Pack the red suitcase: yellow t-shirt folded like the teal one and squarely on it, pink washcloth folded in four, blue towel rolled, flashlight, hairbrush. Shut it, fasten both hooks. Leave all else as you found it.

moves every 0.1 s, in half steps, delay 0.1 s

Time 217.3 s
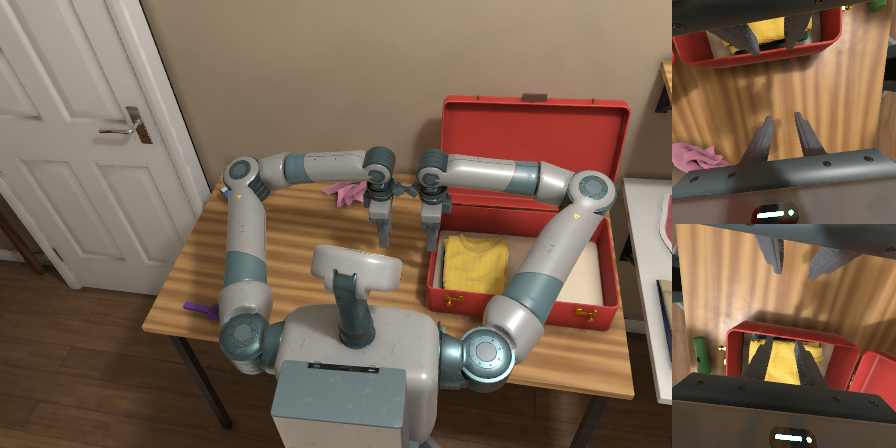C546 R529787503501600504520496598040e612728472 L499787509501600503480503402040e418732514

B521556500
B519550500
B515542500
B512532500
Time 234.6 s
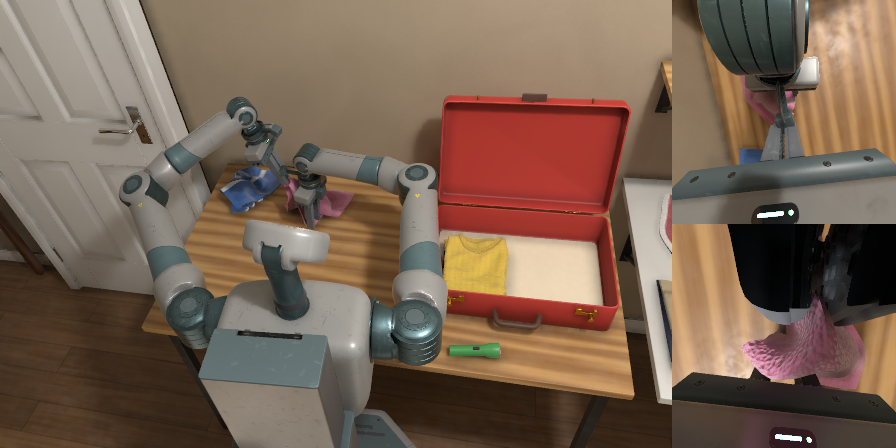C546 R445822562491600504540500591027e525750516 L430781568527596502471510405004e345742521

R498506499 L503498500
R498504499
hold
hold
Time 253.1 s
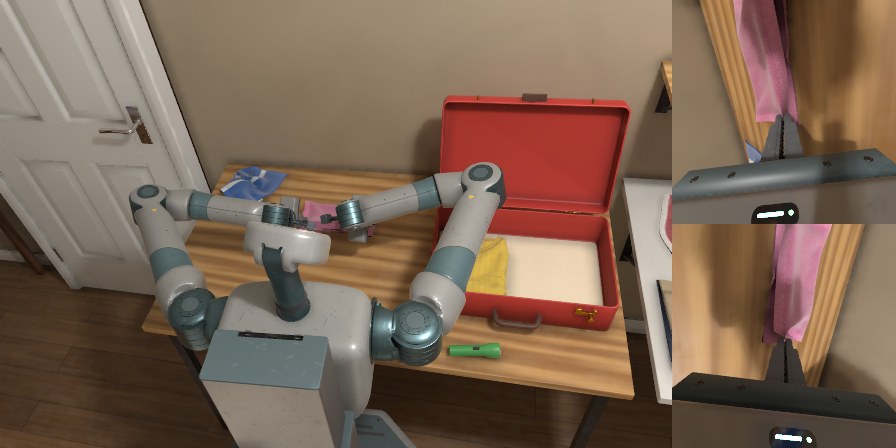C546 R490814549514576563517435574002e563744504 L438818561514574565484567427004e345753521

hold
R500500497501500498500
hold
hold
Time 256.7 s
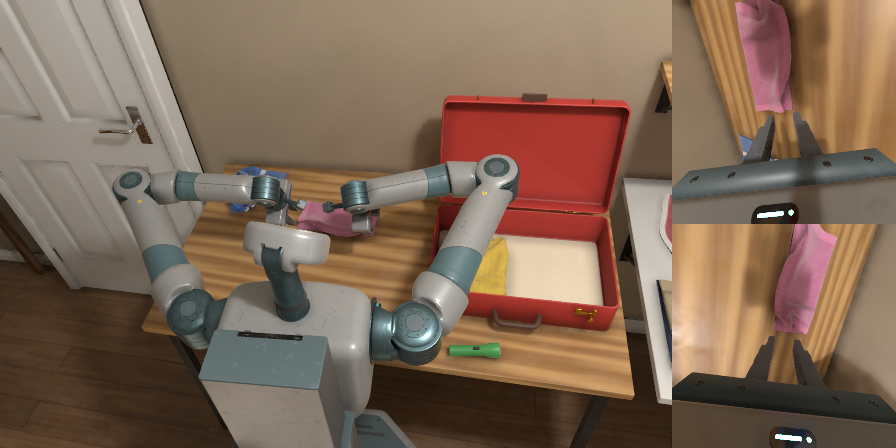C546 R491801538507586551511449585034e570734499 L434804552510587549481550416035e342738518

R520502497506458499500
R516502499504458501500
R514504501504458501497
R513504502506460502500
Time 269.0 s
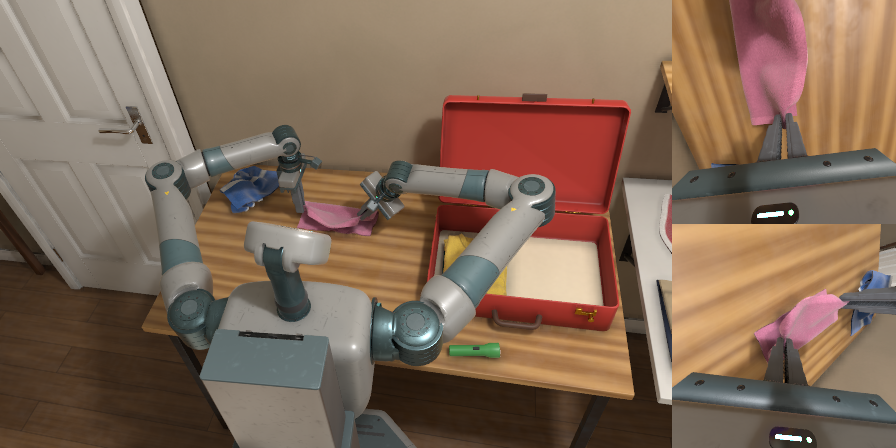C546 R485806551458584534445446564004e587739487 L438807564500600500478500402009e361739527

R497452480483532490500e465440516 L497450475503500500500
R498452476483534490500e464444515 L496448472506500499500
R498448473483536490500e463442512 L496446469506500499500
R496446472483536490500e462442511 L497444468506500499500
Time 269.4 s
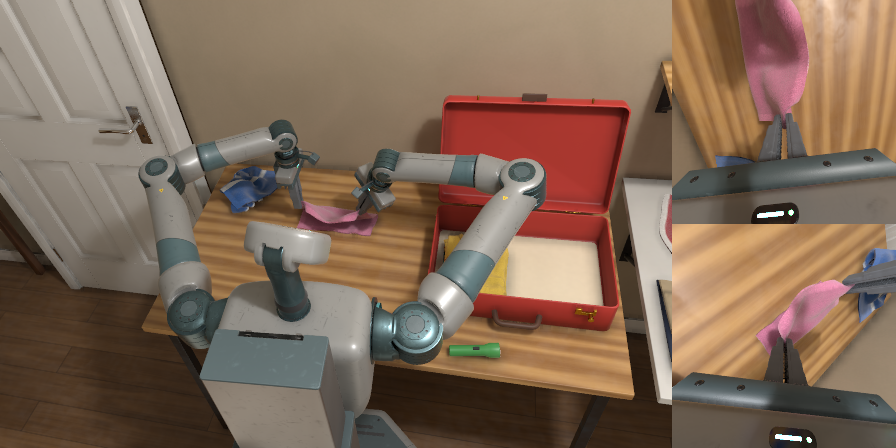C546 R485799549469590532455457578004e581729489 L437799560500600502478502402009e359734525

R496444469484536491500e460442510 L497444465506500499500
R497444468484536491500e462442507 L498442463506500499500
R497444465483536492500e462442504 L495442461506500499500
R495442464483536492500 L496440459506500499500
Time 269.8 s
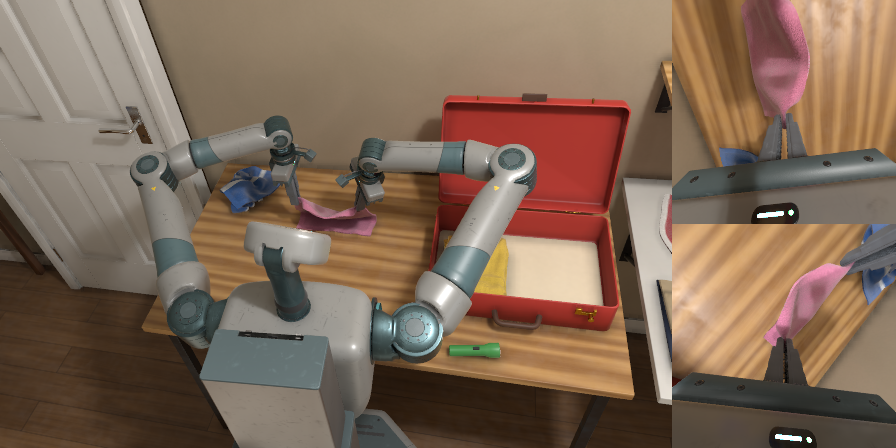C546 R484790544480594529470466589004e575719491 L437790555501600506478506403009e356728523

R494440458486534492500 L495438454506500499500
R492438454486534492500 L495436451
R494438445488534493500 L492436444503500500500
R492436438488534493500 L492434438503500500500
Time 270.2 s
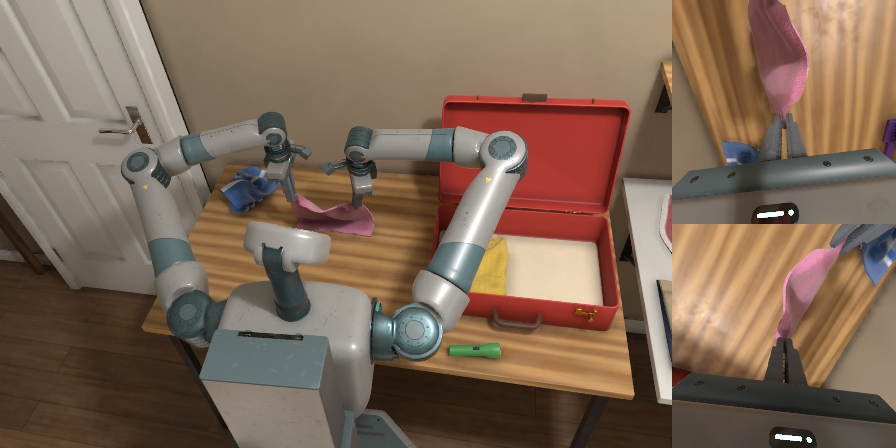C546 R483780538490597524488475596004e569709490 L436780548502600509478509403009e353722520

R490434430488534493500e466436482 L489432432504500498500
R490432424489534492500e464432478 L488430426504500498500
R489430419489536492500e465430471 L488428420504500498500
R489432419490534493500 L489432422
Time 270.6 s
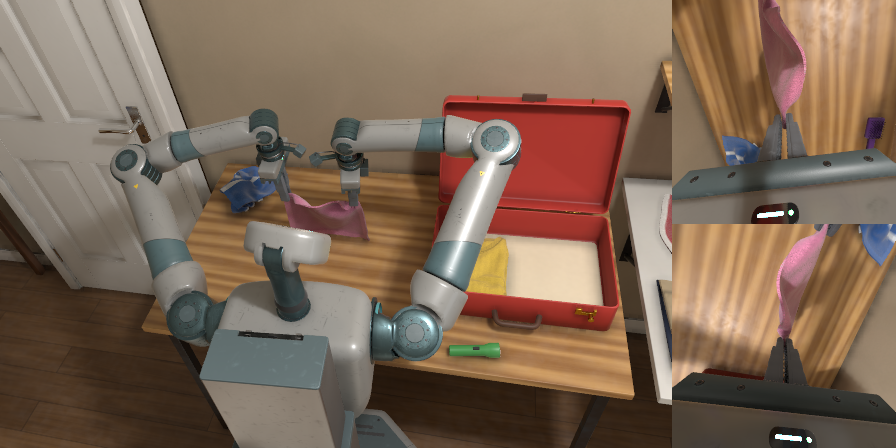C546 R482770527497598518506482598004e564698487 L434769537502599512478512403009e350716516

R492450441494526495500 L492450444503500500500
R495472466 L496472469
hold
R501500498497502500500
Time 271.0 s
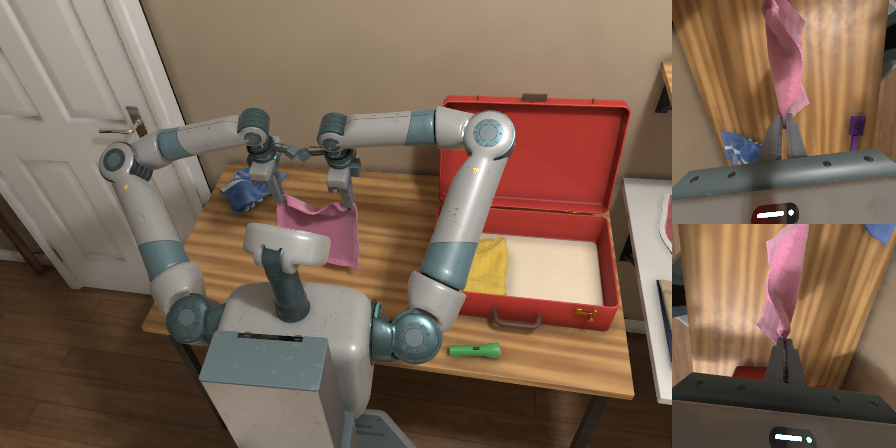C546 R480761516503599515521485597004e559689483 L433760527503599514478514403009e348710512

hold
hold
hold
hold
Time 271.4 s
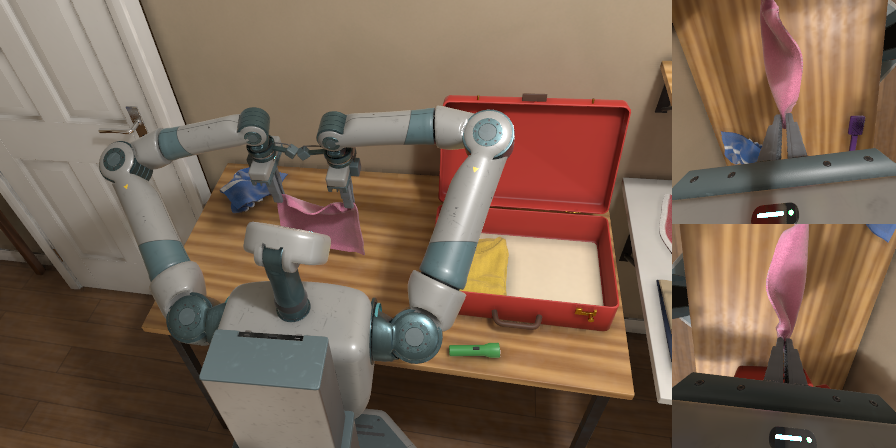C546 R480761516503599513522486597004e559690483 L433760527503599514478514403009e348710512

R502498497
hold
hold
hold
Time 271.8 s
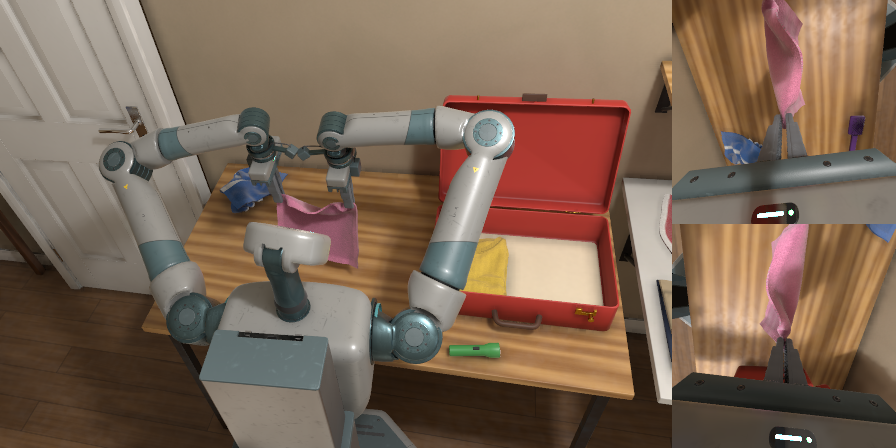C546 R480761516503599513521486597004e559690483 L433760527503599514478514403009e348710512

hold
hold
hold
hold
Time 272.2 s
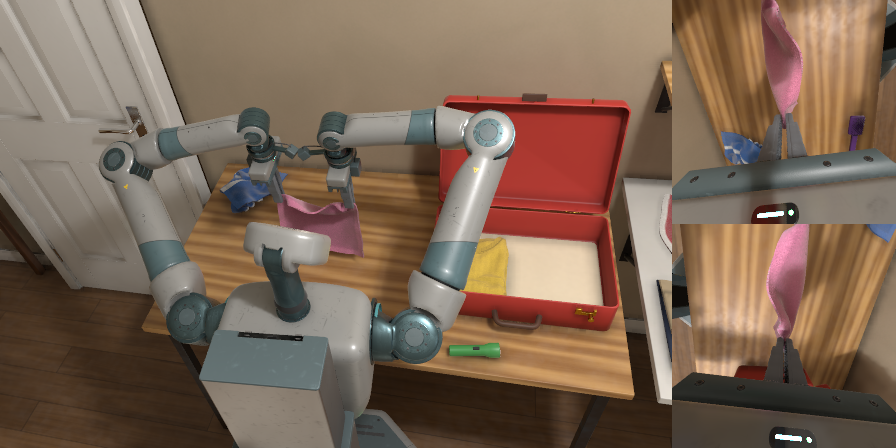C546 R480761516503599513521486597004e559690483 L433760527503599514478514403009e348710512

hold
hold
hold
hold
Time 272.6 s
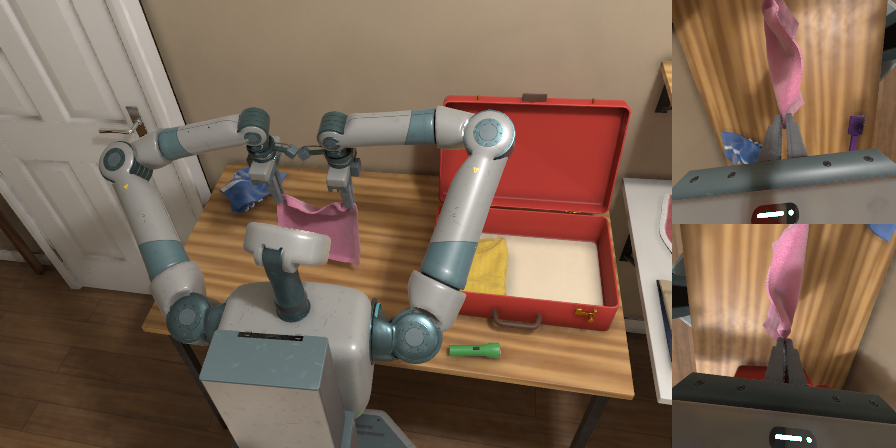C546 R480761516503599513521486597004e559690483 L433760527503599514478514403009e348710512

hold
hold
hold
hold
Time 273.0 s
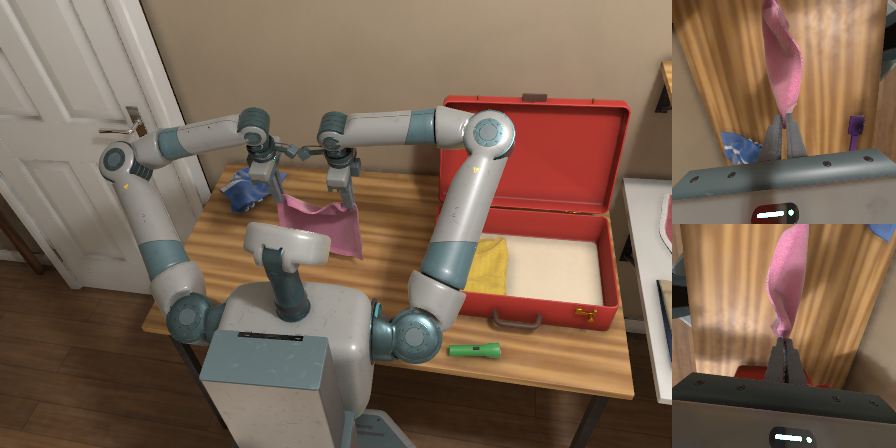C546 R480761516503599513521486597004e559690483 L433760527503599514478514403009e348710512

hold
hold
hold
hold
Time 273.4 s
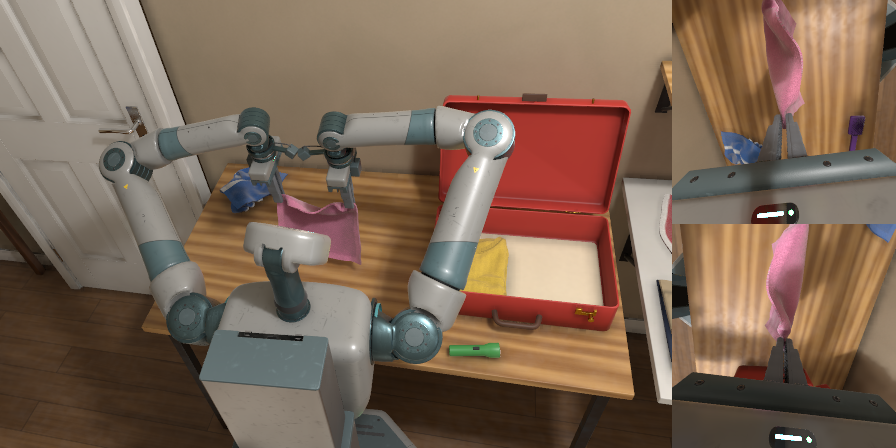C546 R480761516503599513521486597004e559690483 L433760527503599514478514403009e348710512

hold
hold
hold
hold
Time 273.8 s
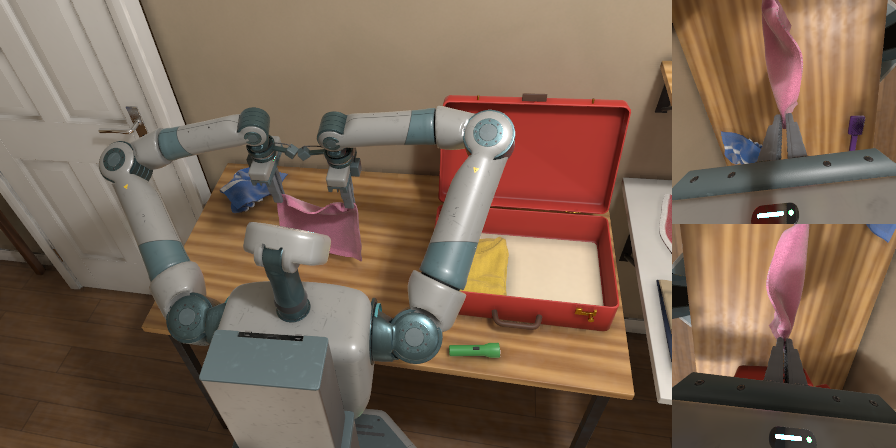C546 R480761516503599513521486597004e559690483 L433760527503599514478514403009e348710512

hold
hold
hold
hold
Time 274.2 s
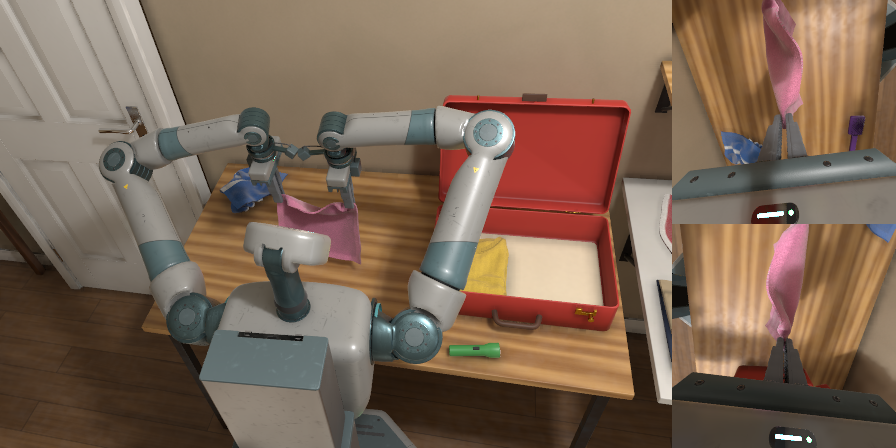C546 R480761516503599513521486597004e559690483 L433760527503599514478514403009e348710512

hold
hold
hold
hold
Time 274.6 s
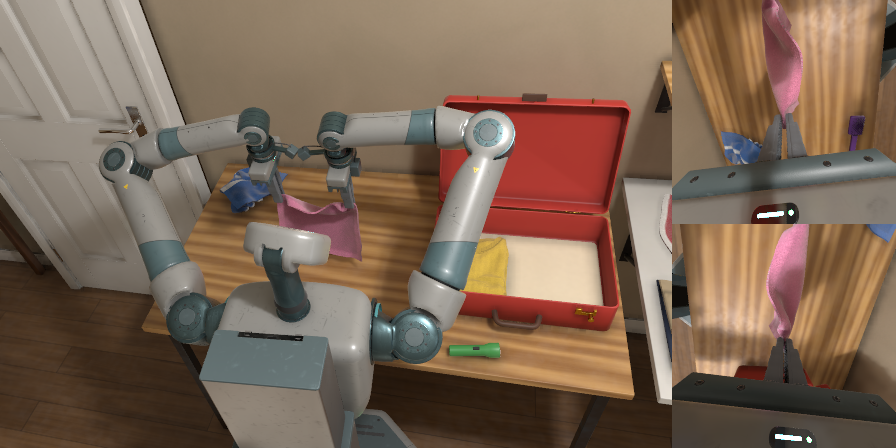C546 R480761516503599513521486597004e559690483 L433760527503599514478514403009e348710512

hold
hold
hold
hold
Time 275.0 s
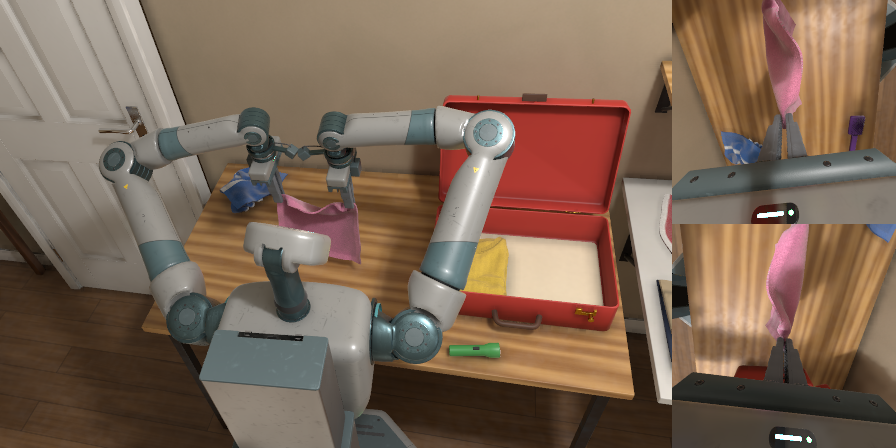C546 R480761516503599513521486597004e559690483 L433760527503599514478514403009e348710512

hold
hold
hold
R499506484499500502500 L498506486497500500500
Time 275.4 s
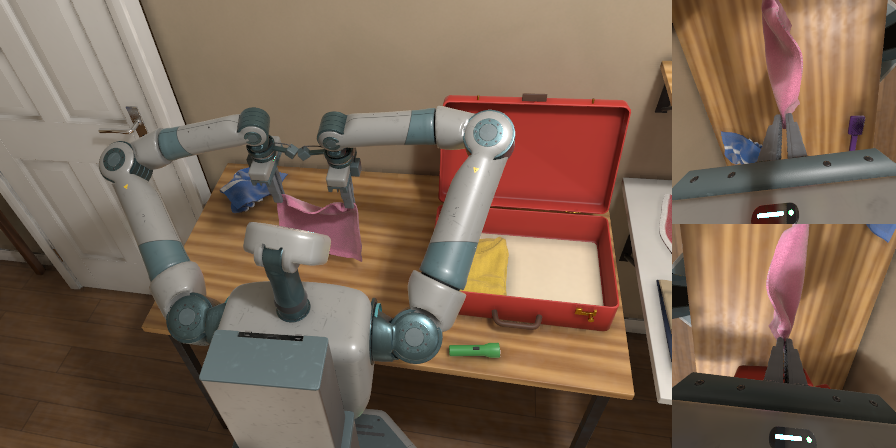C546 R480761516503599513521486597004e559690483 L433760527503599514478514403009e348710512

R498514473496500502500 L495514474494500501500e494502498
R498520466493500502500 L491520466493498502500
R499522469492500501500 L490522467493498502500
R498524476492500501500 L492522474492498501500
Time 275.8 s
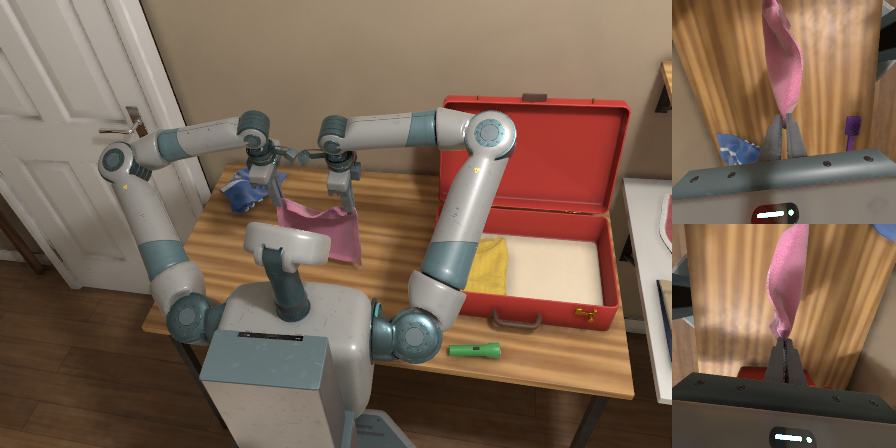C546 R480763513503599512521488597004e560690483 L432762524503599511479512403009e347710512

R499524484492500501500 L495524484492500501500
R502526491490500503500 L499524492492500501500
R502526497490500503500 L500526497492500501500
R504526501492500504500 L502526501492500501500
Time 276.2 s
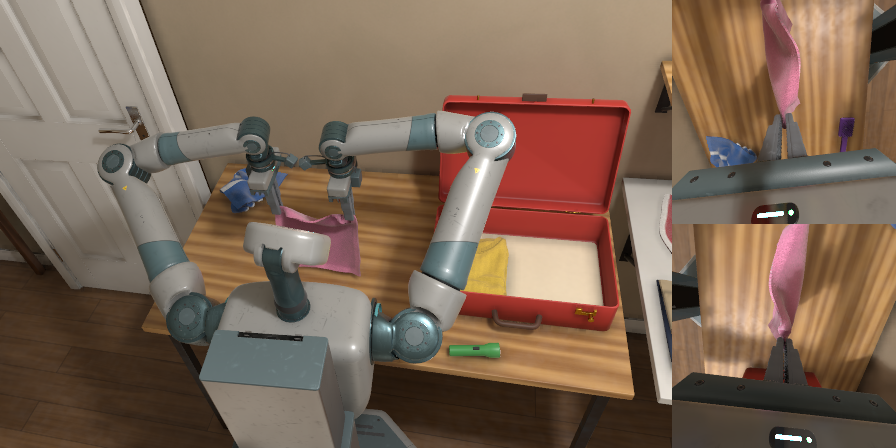C546 R480767510502600507521493597004e560693485 L431767521502600507479507402009e346712512

R504526505493500502500 L501526506492500501500
R504526508493500502500 L501526508493500502500
R505524514492500501500e501520516 L503524512493500502500
R505522519492500501500 L504522521493500502500
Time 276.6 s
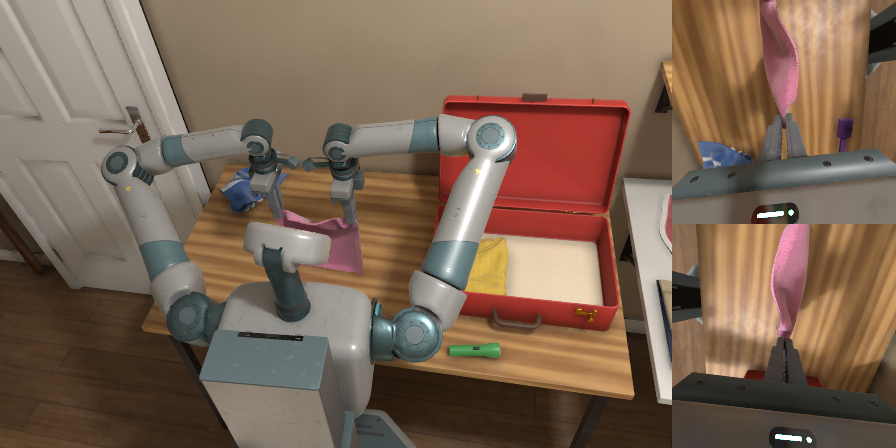C546 R480771511500600503521497598004e561697487 L431771522501600502479502402009e347715514

R508520529492500501500 L505518529492500501500
R511518538492500501500 L507518540492500501500
R513518550490500503500 L510518550490500503500
R515518556490500503500 L512518557490500503500
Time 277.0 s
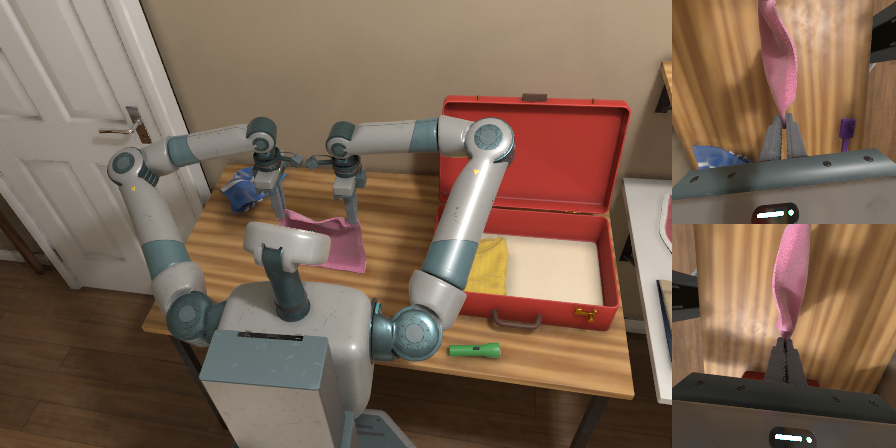C546 R481775516500600498521502598004e561700490 L431775527500600497479497402009e349719517

R514520561490500503500 L514522561490500503500
R516524562490500503500 L514524564492500501500e536520522
R513530562492500501500 L514532564492500501500
R516538565492500501500e483542530 L513538565493500502500
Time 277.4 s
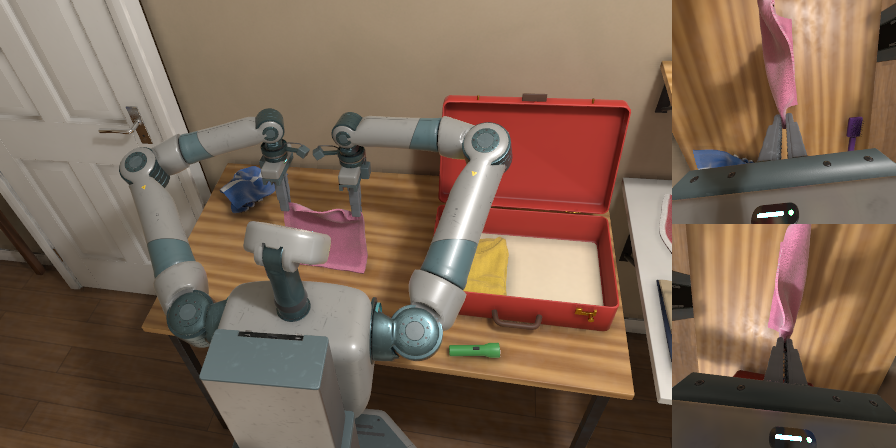C546 R484779526498600491521509597003e561707494 L434779537498600491479491403009e354723521

R516546568492500501500e481544531 L515544566493500502500
R516550568490500503500e480550533 L515550566493500502500
R515552566490500503500e476554535 L516552568492500501500
R513554565490502503500e472554534 L515556566490500503500
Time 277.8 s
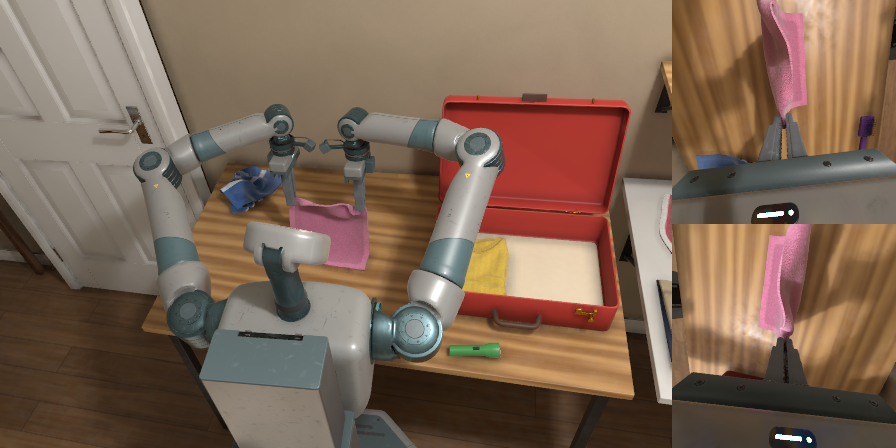C546 R486786537497599486520515597003e558714499 L436786548497599486479485403009e360727524

R514556564492502501500 L514556564490500503500
R513560562492500501500 L513558562490500503500
R512562560492500501500 L512560560492500501500
R512560557492500501500 L512560557493500502500
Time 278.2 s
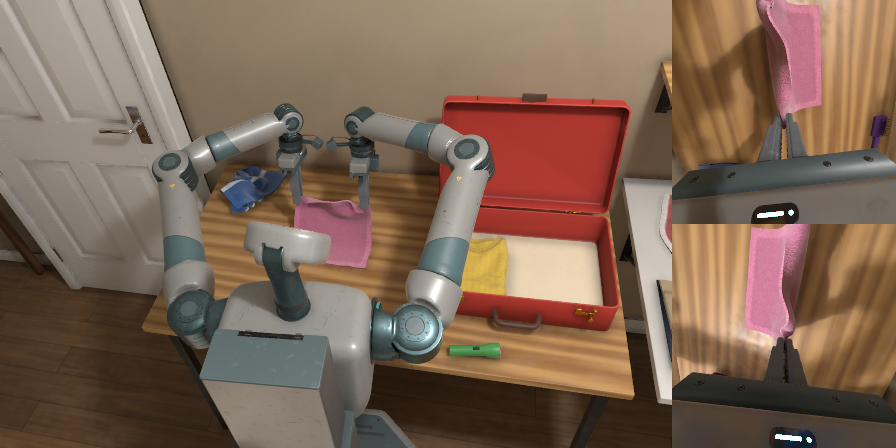C546 R488795548496598480521521596003e554723504 L438795559496598479479479405009e369734529

R511556551493500502500 L511556551493500502500
R511550546493500502500 L509550544
R508544539494500501500 L508544539496500502500
R509540534494500501500e456536522 L508540536497500500500
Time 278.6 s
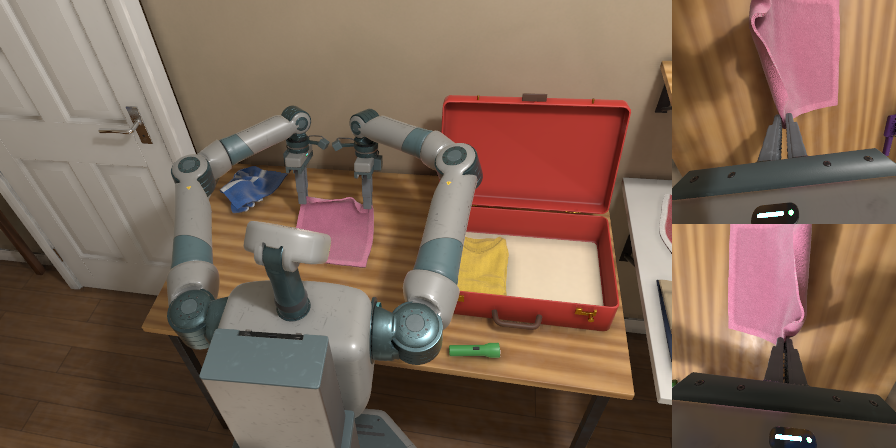C546 R490805558494597475520526594003e548732509 L440805569495596474480473406009e378741532

R506536532e458532519 L507538533496500502500
R507534530496500502500 L507534530497500500500
R505530526496500502500 L506532525497500500500
R507528523 L506526522497500500500
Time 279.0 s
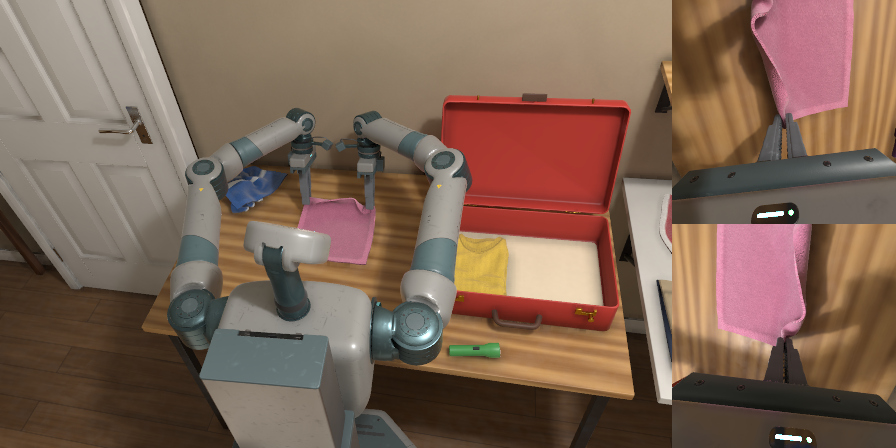C546 R491812564494596472520529594003e542737512 L442812575494596471480471407009e386745533

R505524516497500500500 L504522518
R503514510 L503514510
R502506504
L500500500
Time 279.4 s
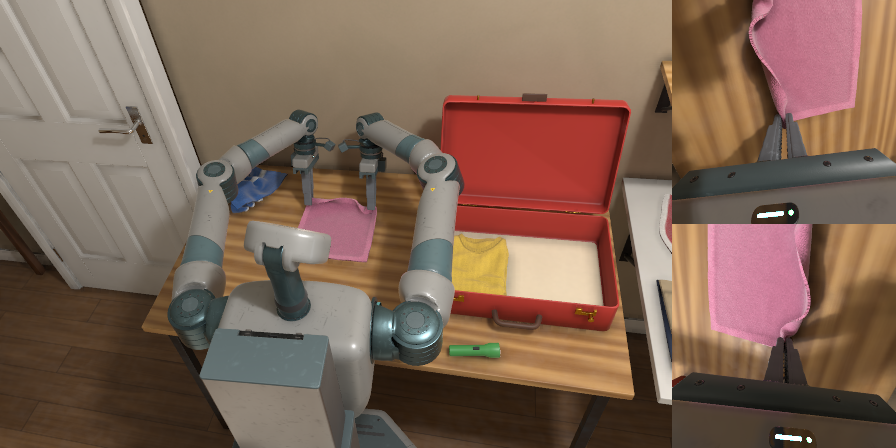C546 R493816568493595470520531593003e538742513 L442816579494595469480469407009e391748534

hold
hold
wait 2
R500498497500500500510 L500498497500500500505
R500498497500500500508
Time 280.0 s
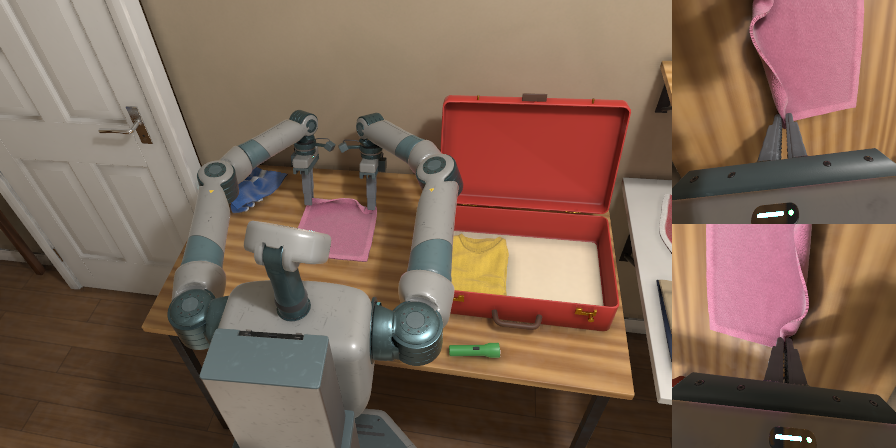C546 R493817568493595470520531593003e538742513 L442817579494595470480469407009e392749534

L501498498
L501498498500500500497
hold
hold
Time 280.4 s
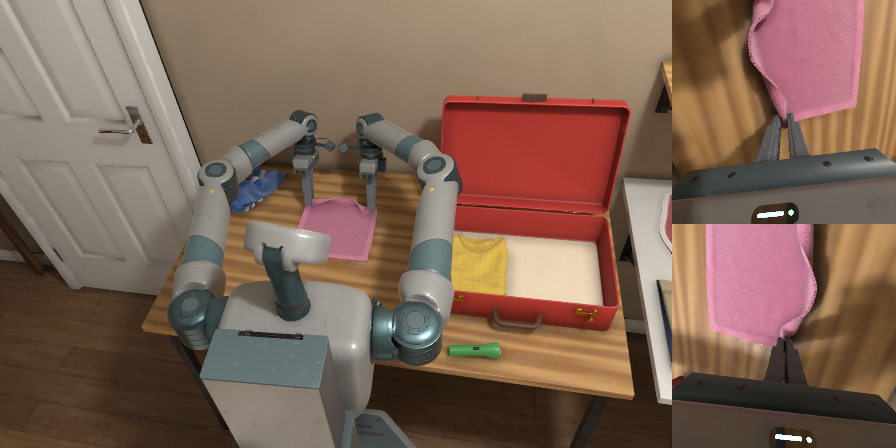C546 R492817568493595470520530593011e538742513 L443817579494595470480469407012e392749534

hold
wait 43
R501498498500500500511 L500498497500500500511
hold
R502500501500500500520 L500500500500500500510
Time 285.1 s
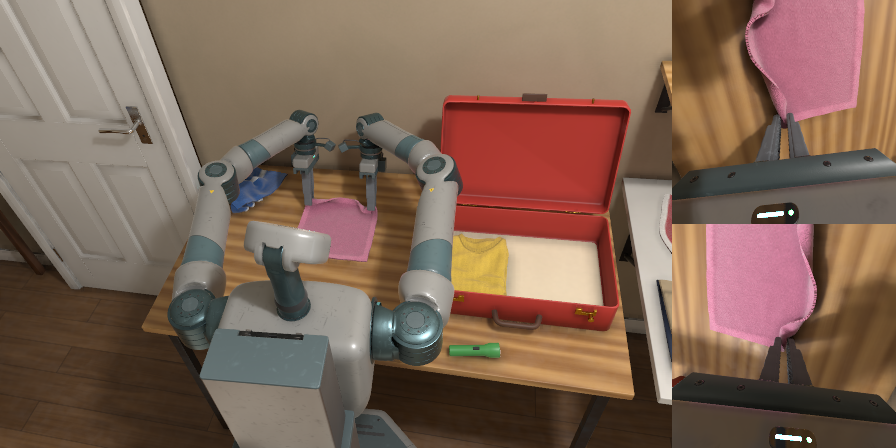C546 R493817568493595470520531593013e538742513 L443817579494595470480469407023e392749534

R503500502 L500500503
R502500504500500500511 L501500506500500500511
R504498505 L501498506
R504498505 L501498506
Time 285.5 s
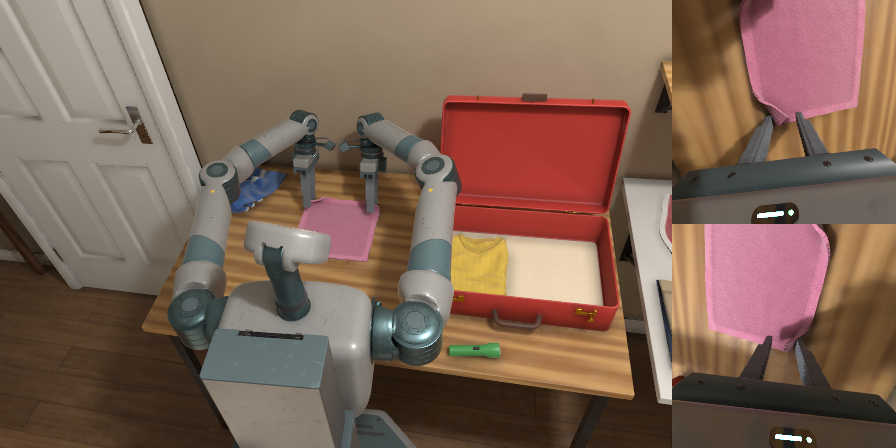C546 R493817569493595470520531593044e537743514 L443817580494595470480469407044e393749534

R506496509503500500500 L502496511503500500500
R506496515506500499500 L502496517506500499500
R509494522510500497500 L503494522508500499500
R509492524512500497500 L503492525511500498500e514492498
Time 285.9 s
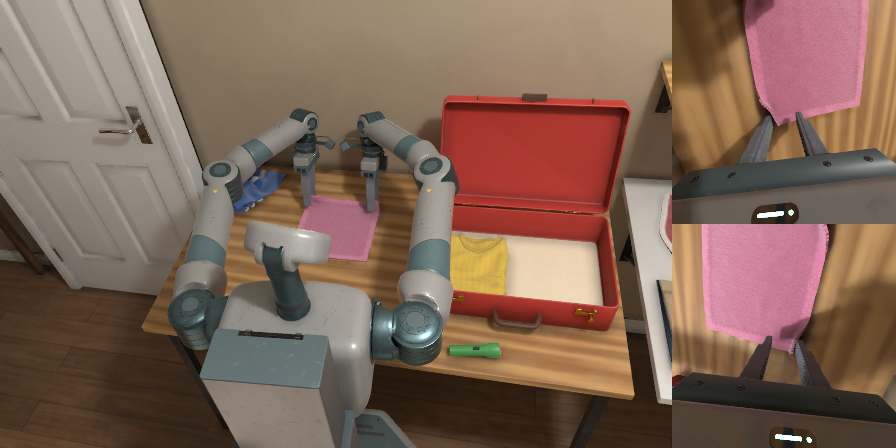C546 R494817571493595471520530593044e536743514 L443817582494595470480470407044e395749534

R509490522512500497500 L503490522514500498500e501490498
R507488518515500496500 L501488518515500496500e487486498
R506482509515500496500 L500482510515500496500
R503472502515500496497 L499472504515500496497
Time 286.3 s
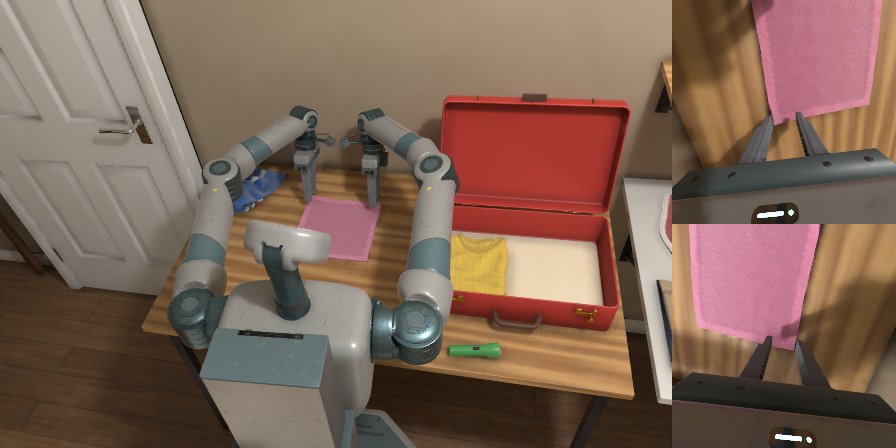C546 R495816575495597477521523595044e536741514 L443816586495597477480477405044e394747534

R501458498515500496500 L498458499515500496500
R500444497515500496500e521458486 L501444496515500496500
R499432494517500498500e521448486 L499430494515500496500
R499426494517500498500e519448485 L500426493515500496500
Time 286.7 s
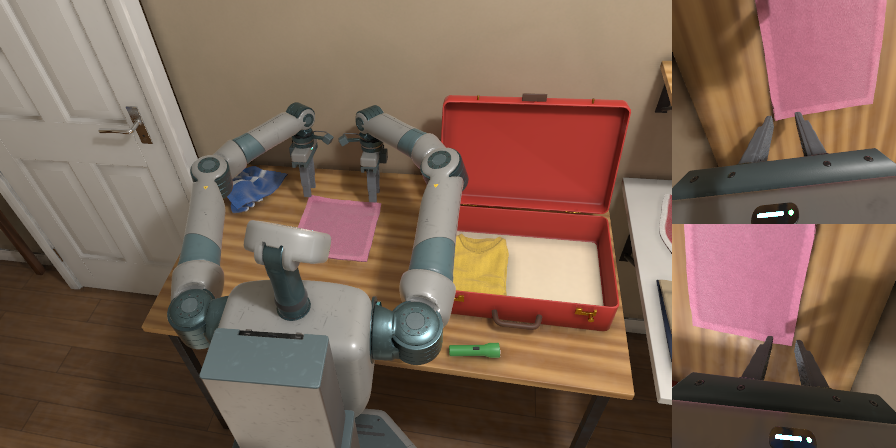C546 R495810575497599486521514597041e541735512 L443810587497599486479485403041e388742533

R499444494e511462488 L499442494512500497500
R501468496
hold
hold
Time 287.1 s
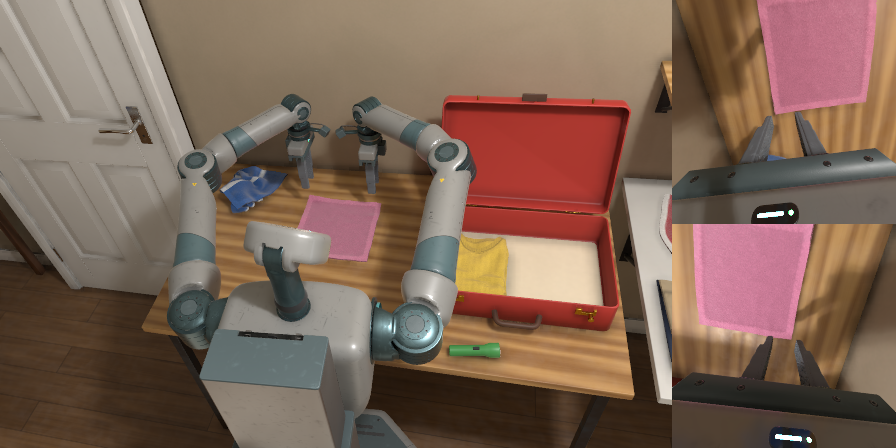C546 R495801575499600494521507598041e545727509 L443800586499600493479493402041e383736532

hold
hold
hold
R501516496504500498496 L500516497503500500496
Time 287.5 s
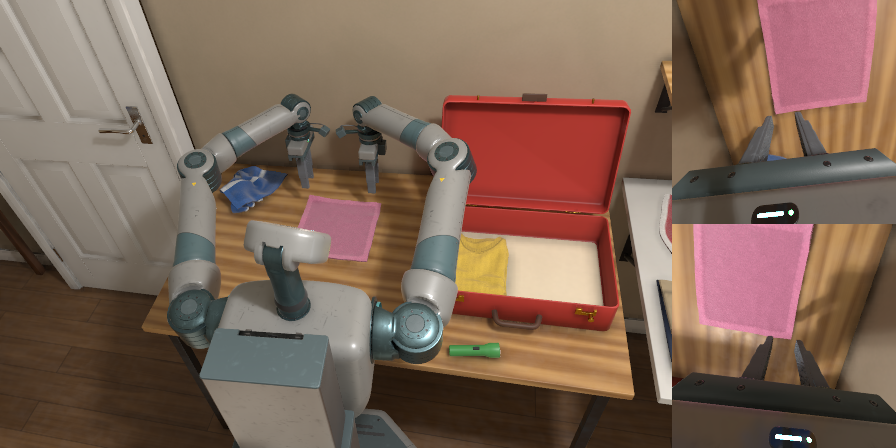C546 R495801575498600493521507597041e545727509 L443801586499600493479493402041e382736532

R501538496507500498492 L501538496507502498492
R501552496510502497500 L502552494510502497500
R501554496508502499497 L502554494510502497497e482526501
R501548496508502499500 L501546496508500499500e489522502
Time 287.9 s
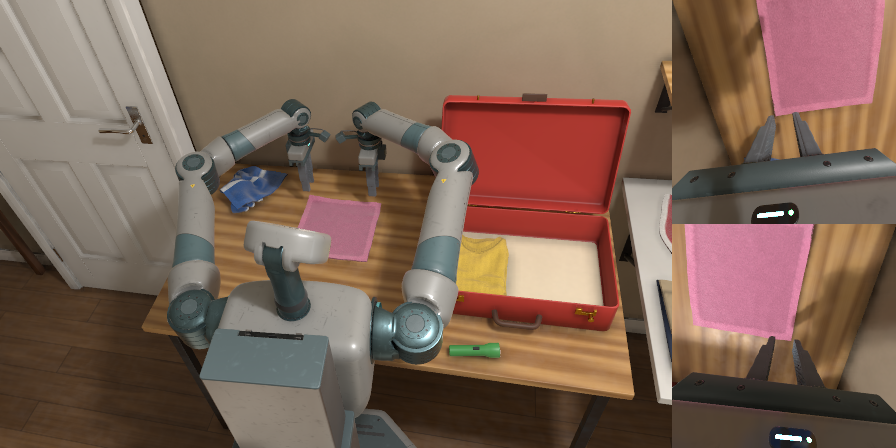C546 R495805575500600496521504598033e546729509 L443805586500600496478496402033e380739532

R501544496 L501542496506500499500e496520502
R501538496 L502538497
R501534498 L501534498
R501530498 L500530497
